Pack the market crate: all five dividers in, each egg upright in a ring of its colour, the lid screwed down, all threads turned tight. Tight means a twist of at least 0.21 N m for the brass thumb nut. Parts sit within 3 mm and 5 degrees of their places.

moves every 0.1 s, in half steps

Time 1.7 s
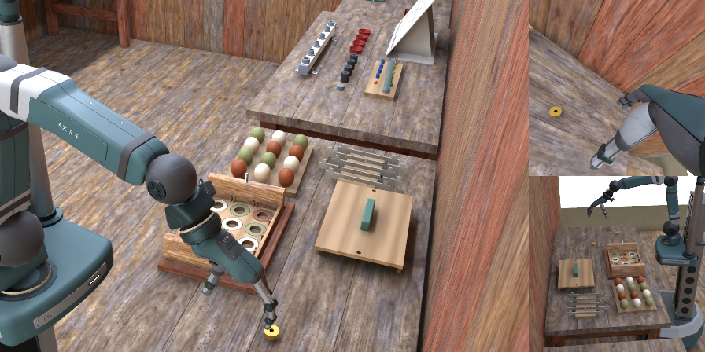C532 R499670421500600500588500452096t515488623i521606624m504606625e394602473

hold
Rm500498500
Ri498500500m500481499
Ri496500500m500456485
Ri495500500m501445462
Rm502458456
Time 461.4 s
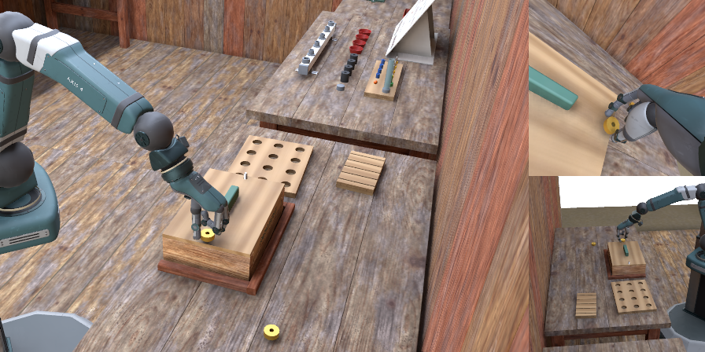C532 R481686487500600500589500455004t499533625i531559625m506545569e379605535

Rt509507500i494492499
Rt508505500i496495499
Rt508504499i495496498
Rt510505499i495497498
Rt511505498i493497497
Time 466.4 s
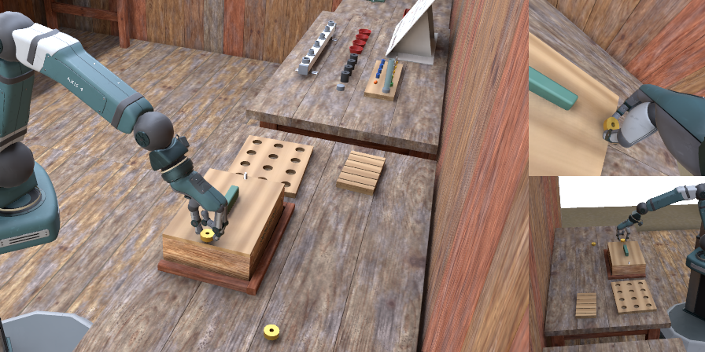C532 R481686488500600500589500455015t516526625i515567626m506545569e379605535

Rt502496499i499505499
Rt497497499i503504499
Rt489499500i510500500
Rt483504500i516495500
Rt483508500i515492500
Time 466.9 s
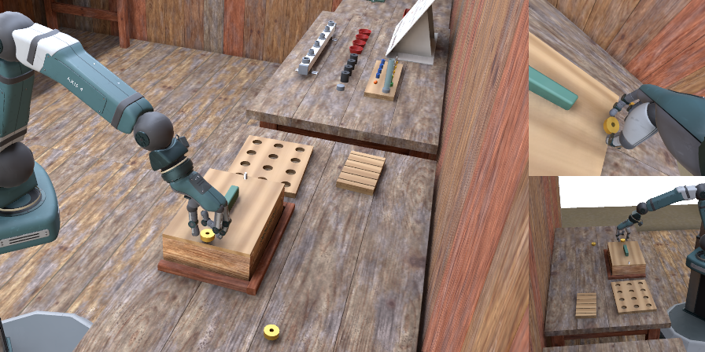C532 R481686487500600500589500455017t504524625i528568625m506545569e379605535

Rt491509500i508492500
Rt500510500i500491499
Rt507511499i495490498
Rt508510499i494491498
Rt508506500i495494499
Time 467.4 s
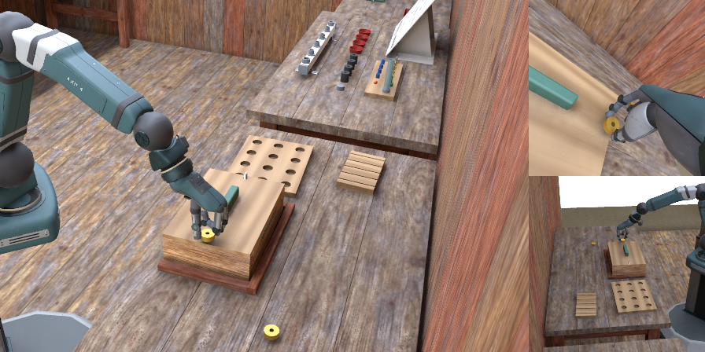C532 R481686487500600500589500455004t500533624i530559625m506545569e379605535

Rt509505499i495495498
Rt510504499i495495498
R500502500t511504498i493496497
Rt512505498i492496497
Rt513506498i492495497
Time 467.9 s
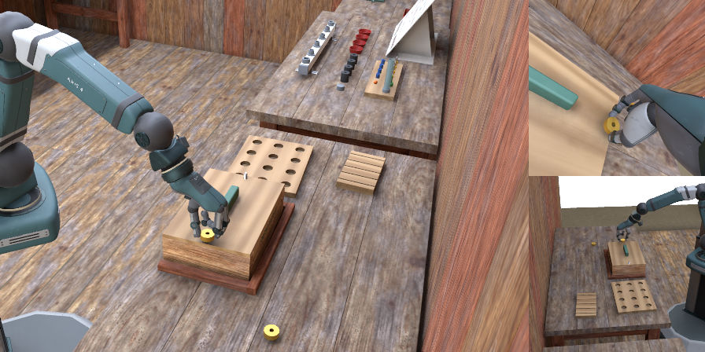C532 R481686488500600500589500455011t506528624i522564625m506545569e379605535

Rt512508498i493494498
Rt511509498
hold
Rt504498500i498502500
Rt501495500i498505500
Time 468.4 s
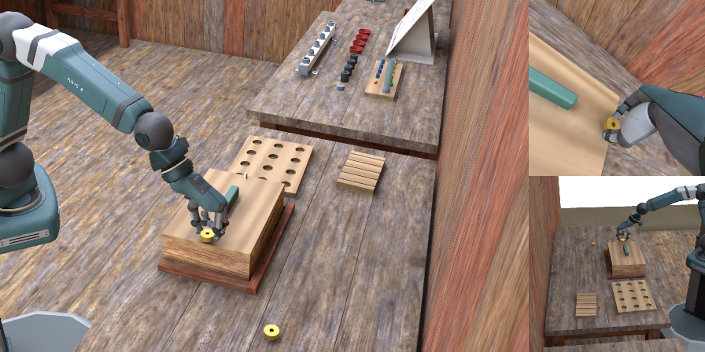C532 R481686488500600500589500455015t517526624i515567625m506545569e379605535

Rt499496500i500504500
Rt492498500i507502500
Rt485503500i514497500
Rt482507500i516493500
Rt487509500i511492500
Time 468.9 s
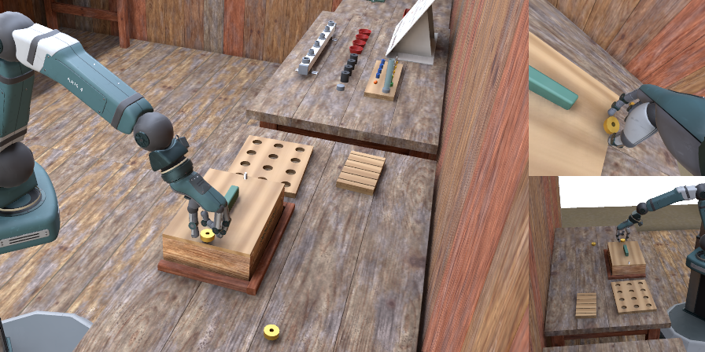C532 R481686487500600500589500455014t500526625i530566626m506545569e379605535

Rt496509499i503491499
Rt505510499i497490498
Rt508510499i494490498
Rt509506500i495494499
Rt509505500
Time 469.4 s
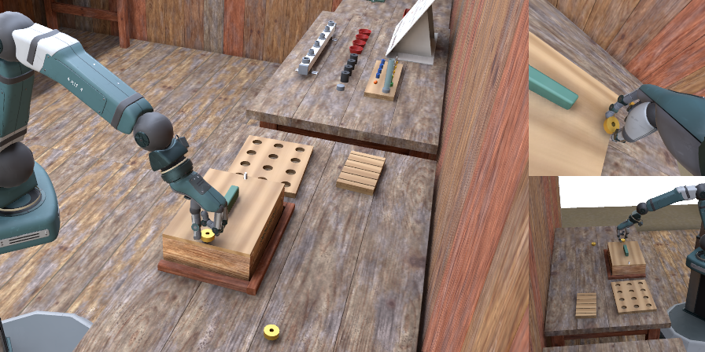C532 R481686487500600500589500455004t500533624i529559625m506545569e379605535

Rt510505500i495496498
Rt511505499i494496498
Rt512505498i493496497
Rt512506498i492495498
Rt512507498i492494498
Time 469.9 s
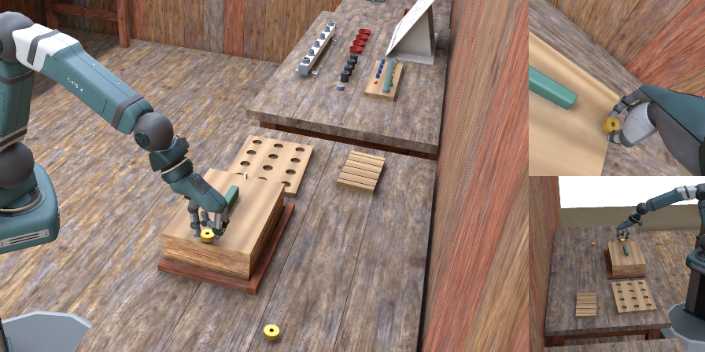C532 R481686487500600500589500455012t508528624i521564626m506545569e379605535

Rt511508498i493493498
Rt510509498
Rt505499500i498502500
Rt503496500i499505500
Rt501495500i499505500
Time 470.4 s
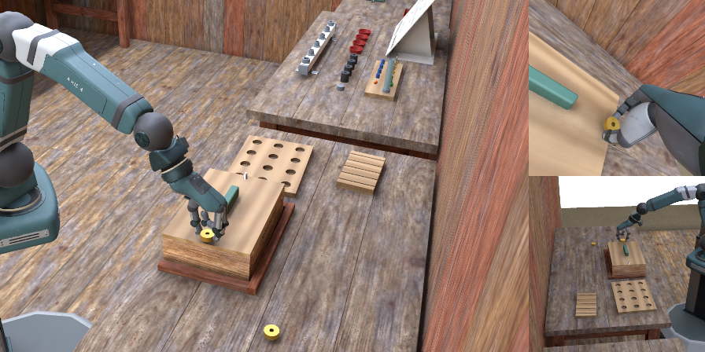C532 R481686488500600500589500455017t517524625i515568626m506545569e379605535

Rt495497500i504503500
Rt488501500i512499500
Rt483506500i517495500
Rt485508499i515492499
Rt493509499i507492499
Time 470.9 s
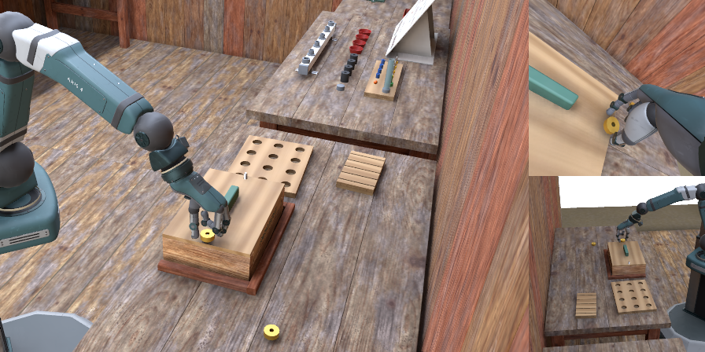C532 R481686487500600500589500455011t498528624i533564625m506545569e379605535

Rt502510500i499491499
Rt507510499i494490498
Rt509507500i494492498
Rt508505500i495495499
Rt508504500i495496499
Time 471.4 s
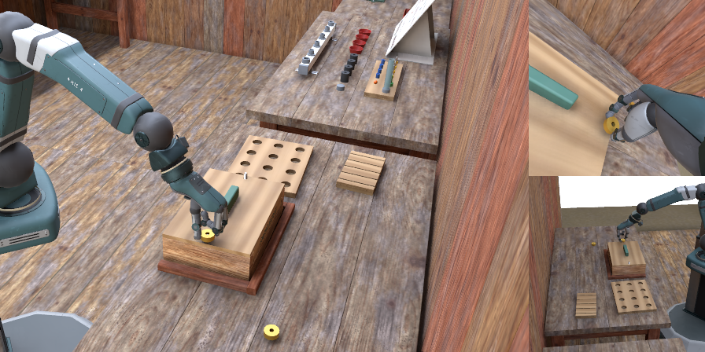C532 R481686487500600500589500455004t501533625i529559625m506545569e379605535

Rt509504499i494497498
Rt511504498i494497497
Rt512505498i493496498
Rt512506498i493495498
Rt511507498i493494498
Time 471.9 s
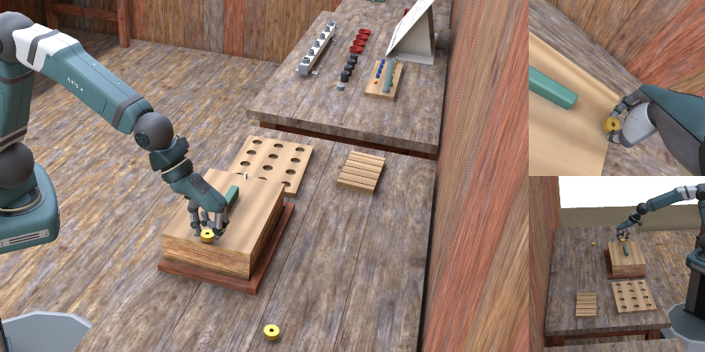C532 R481686487500600500589500455012t510528624i520564625m506545569e379605535

Rt510509498i495493498
Rt506500500i496502500
Rt504497500i498504500
Rt503495500i499505500
Rt499496500i502504500
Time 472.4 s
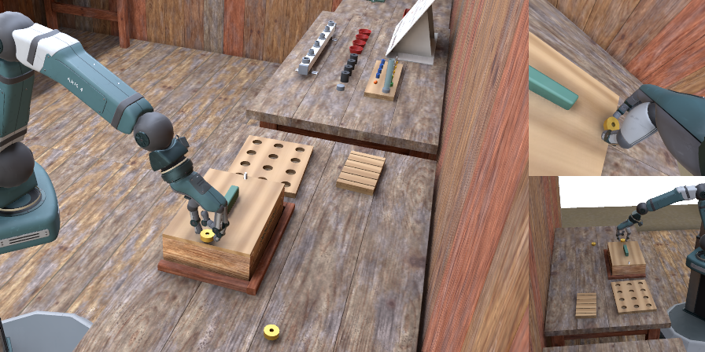C532 R481686488500600500589500455018t517523625i515569625m506545569e379605535

Rt491499500i509501500
Rt484504500i515496500
Rt482508500i516492500
Rt489509500i510492500
Rt498510499i501491499
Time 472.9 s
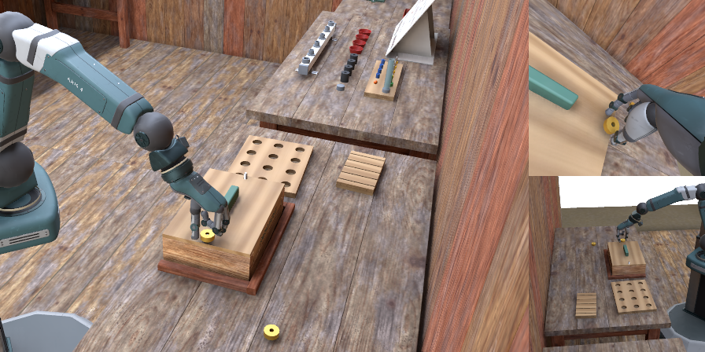C532 R481686487500600500589500455009t498530625i533563626m506545569e379605535

Rt506511499i495490498
Rt508510499i494490498
Rt508505500i495494499
Rt508504499i495495498
Rt509504499i494496498
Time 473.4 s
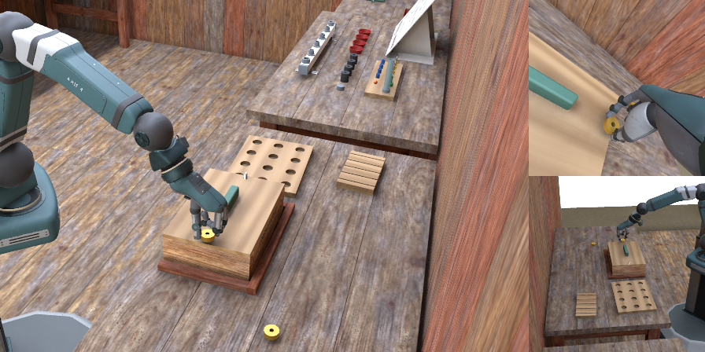C532 R481686487500600500589500455005t501532624i528559625m506545569e379605535

Rt511504499i494496498
Rt512505499i493496498
Rt513506498i493495497
Rt513507498i493494497
Rt511509498i494493498
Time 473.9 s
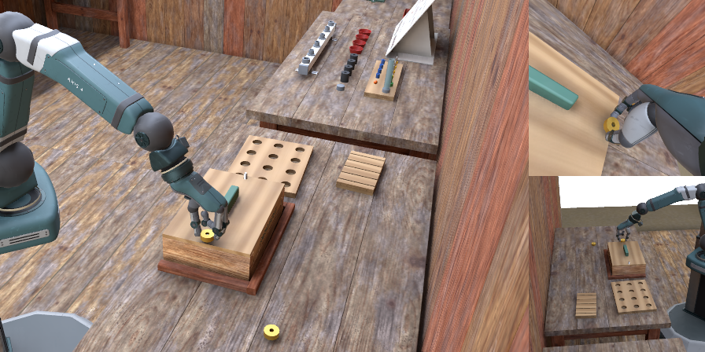C532 R481686487500600500589500455013t511527625i518565625m506545569e379605535

Rt509509498
Rt505499500i498502500
Rt503496500i499505500
Rt501495500
Rt493497500i505503500
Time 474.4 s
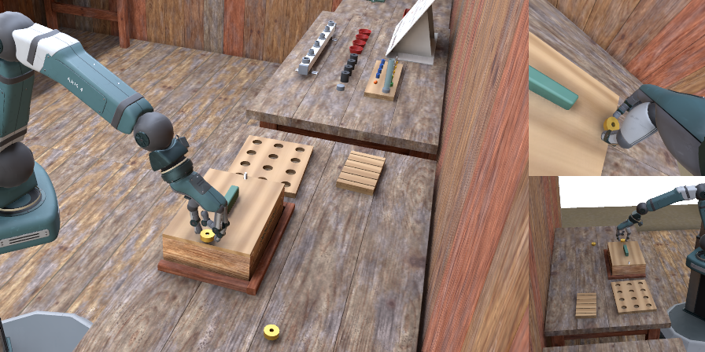C532 R481686487500600500589500455019t517523625i515570626m506545569e379605535

Rt486501500i513498500
Rt482507500i517493500
Rt486509499i513491499
Rt495510499i505491499
Rt503510499i497491498
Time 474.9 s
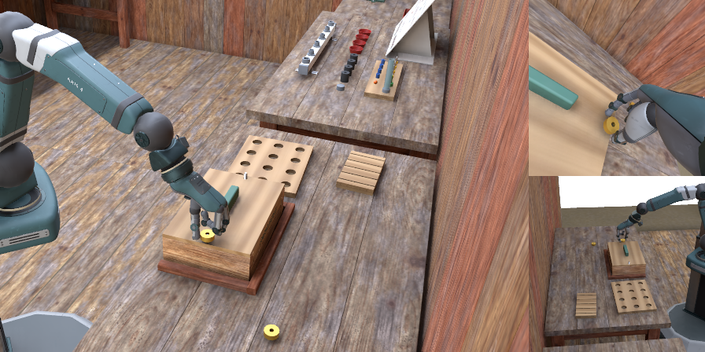C532 R481686487500600500589500455006t498532624i532561625m506545569e379605535

Rt508510499i494490498
Rt509506500i495493499
Ri495495499
Rt509505500i495495498
Rt510505499i494496497
Rt512505498i493496497
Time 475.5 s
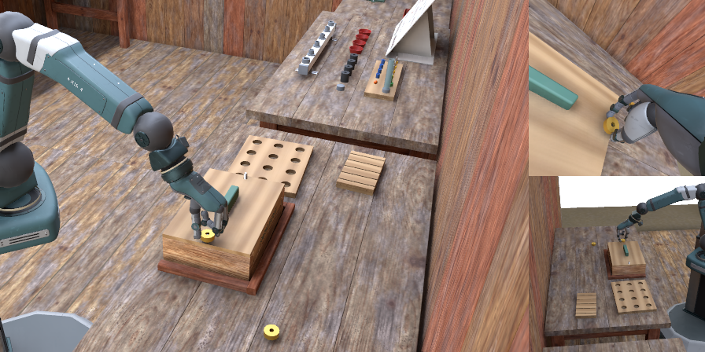C532 R481686487500600500589500455006t502531624i528561625m506545569e379605535

Rt513505498i492496498
Rt513506498i492494498
Rt512508498i493493498
Rt510510498
Rt505500500i497501500
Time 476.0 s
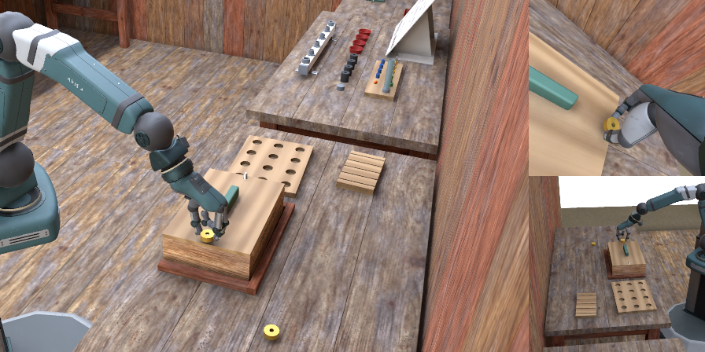C532 R481686488500600500589500455014t515526625i516566625m506545569e379605535

Rt502497500i498504500
Rt501496500i499505500
Rt497497500i503503500
Rt489500500i510500500
Rt483505500i516495500
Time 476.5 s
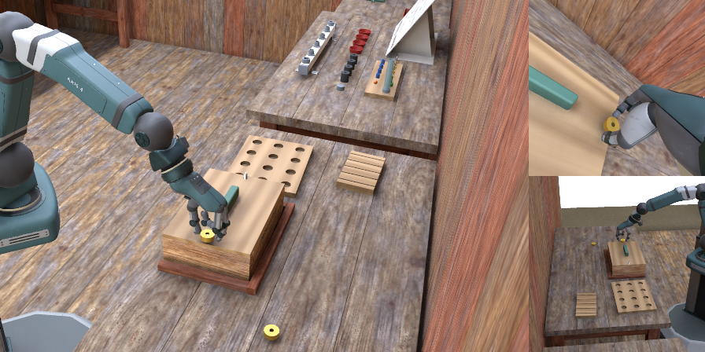C532 R481686487500600500589500455020t513523625i518570626m506545569e379605535

Rt483508500i515492500
Rt491509499i509492499
Rt500510499i500491499
Rt507510499i495490498
Rt508509499i494490498
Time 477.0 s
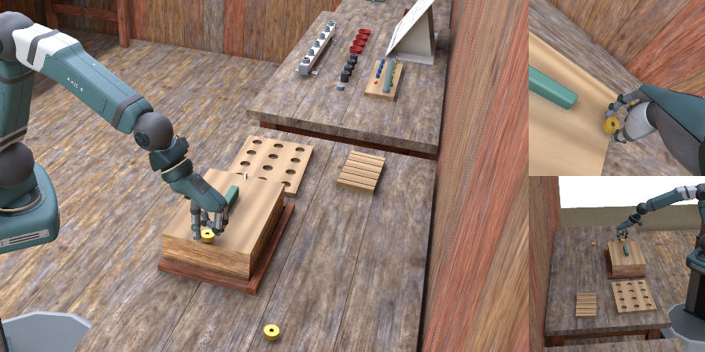C532 R481686487500600500589500455003t499533624i531559625m506545569e379605535

Rt508505500i495494498
Rt509505500i495496498
Rt510504499i494496498
Rt511505499i493496498
Rt512505498i492496498
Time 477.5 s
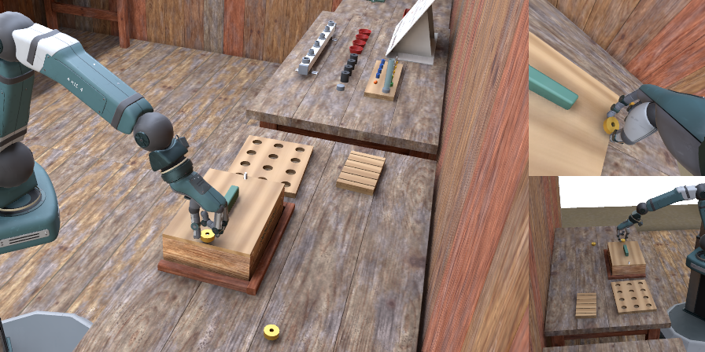C532 R481686487500600500589500455008t503530624i526562625m506545569e379605535

R500500500t513506498i493495498
Rt512508498i493494498
Rt510509498
Rt508510498
Rt504498500i498503500
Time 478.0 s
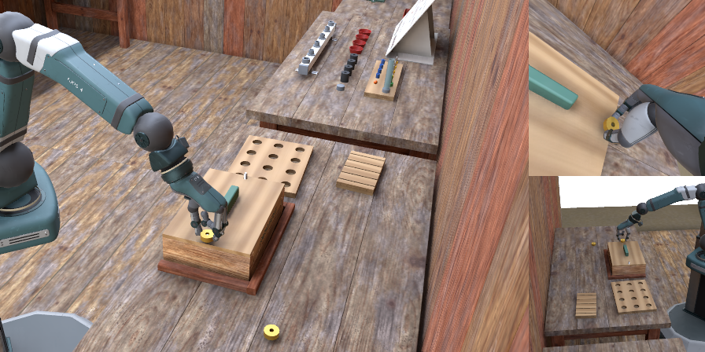C532 R481686487500600500589500455013t514527625i516565626m506545569e379605535

Rt503495500i499506500
Rt500495500i500505500
Rt493498500i507503500
Rt485503500i513497500
Rt482507500i516493500
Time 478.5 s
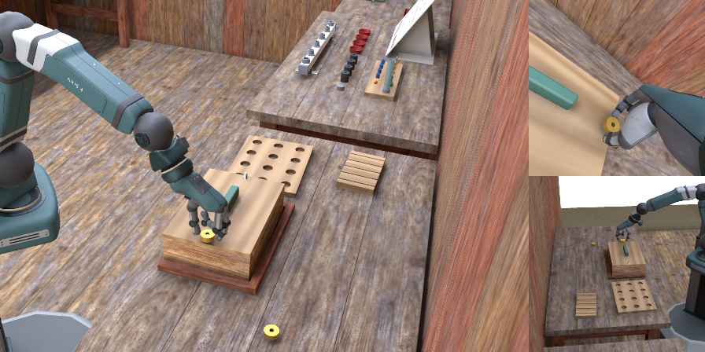C532 R481686487500600500589500455019t509523625i522570626m506545569e379605535

Rt488509499i512491499
Rt497510499i504491499
Rt505510499i497491498
Rt508510499i494490498
Rt508506500i495494499
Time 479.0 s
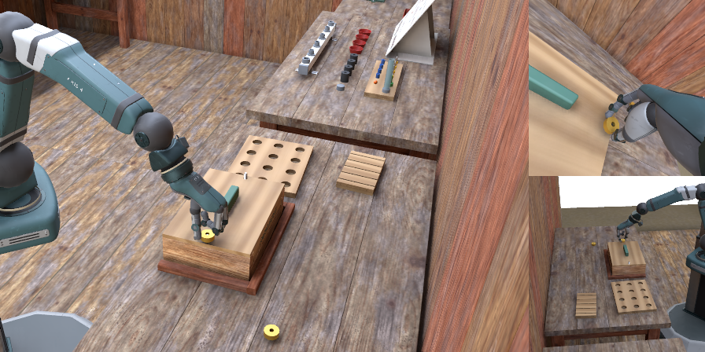C532 R481686487500600500589500455002t500534624i530558625m506545569e379605535

Rt508505500
Rt509504499i495496498
Rt510504499i494497498
Rt511504499i492497498
Rt512505498i492496498
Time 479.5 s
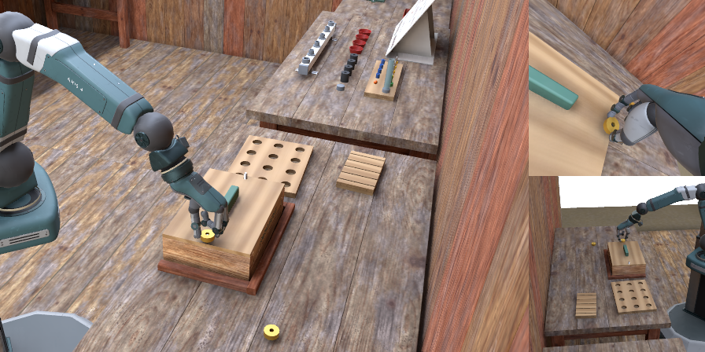C532 R481686487500600500589500455008t504530624i525562625m506545569e379605535

Rt512507498i492495498
Rt511508498i494494498
Rt510509498
Rt505499500i498502500
Rt504496500i499505500
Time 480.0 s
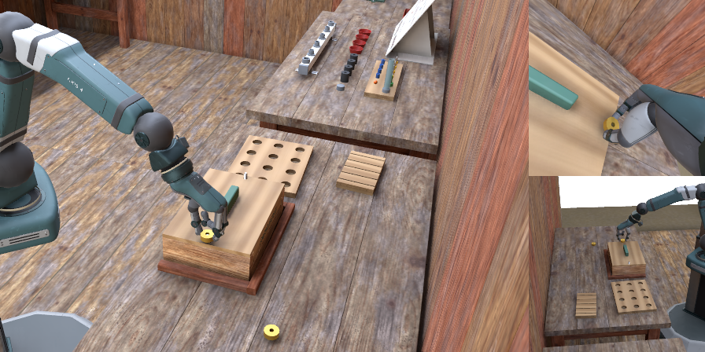C532 R481686487500600500589500455013t515527625i515566626m506545569e379605535

Rt501495500i499505500
Rt496497500i504503500
Rt487501500i511499500
Rt483506500i516495500
R500502500t484508500i514492500
